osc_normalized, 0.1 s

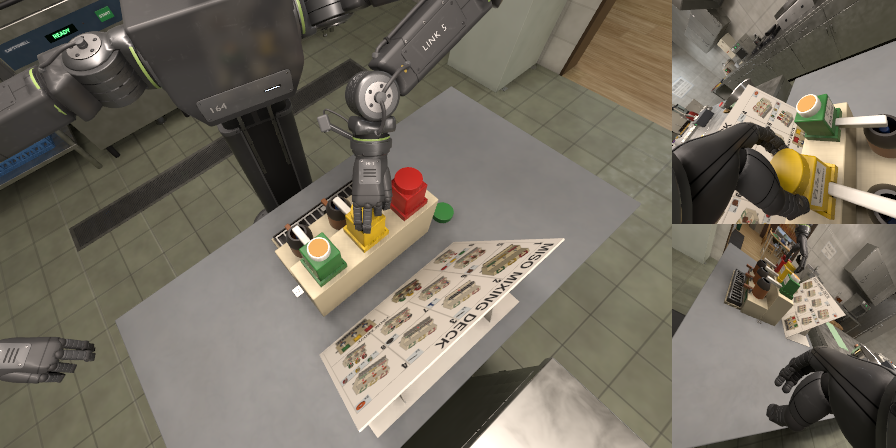R 448 -449 201, 0 0 -100, 34 94 0, 22, tips 13 22 104, 20 57 105, 6 56 105, -9 34 55, -18 33 50. L 429 114 242, -2 1 -100, -89 45 3, 56, tips 13 -5 105, 20 -73 105, 6 -74 105, -8 -34 55, -18 -33 49. Base. Camera 705 -5 750, -47 10 -88, 39 91 -10

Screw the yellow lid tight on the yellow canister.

[0.000, 0.000, 0.000, 0.000, 0.000, 0.000, 0.46, 0.000, 0.000, 0.000, 0.000, 0.000, 0.000, 0.000, 0.000, 0.000, 0.000, 0.000, 0.000, 0.000, 0.000, 0.000, -0.002, -0.005, 0.001, -0.005, -0.002, 0.299, -0.38, 0.000, 0.000, 0.000, 0.000, 0.000, 0.000, 0.000, 0.000, 0.000, 0.000, 0.000, 0.000, 0.003, 0.001, 0.010, 0.000, 0.000, 0.000]
